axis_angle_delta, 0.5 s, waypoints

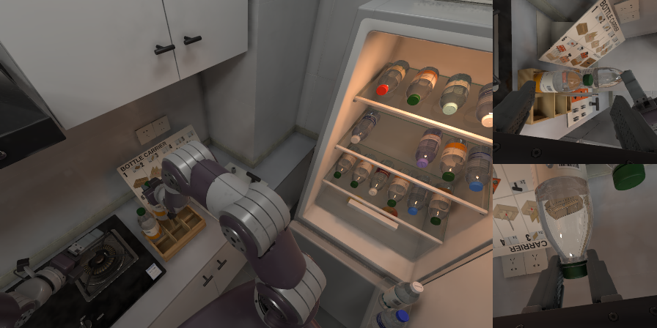R 640 -58 1110, 88 20 -43, -22 97 0, 31. L 539 169 1079, 61 -67 -43, -6 -57 82, 94. Base. Head -36 46. Camera 9 -47 1763, 56 -41 -72, -59 -81 0

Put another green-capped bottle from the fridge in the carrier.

right position: -1.4 -0.1 -5.1; rotation: 0.07 -1.00 0.00 0.5; gripper: 2.2
left position: 0.0 0.0 0.0; rotation: 0.95 0.07 0.30 0.1
base: 0.0 0.0 0.0
head: 0.1 0.0
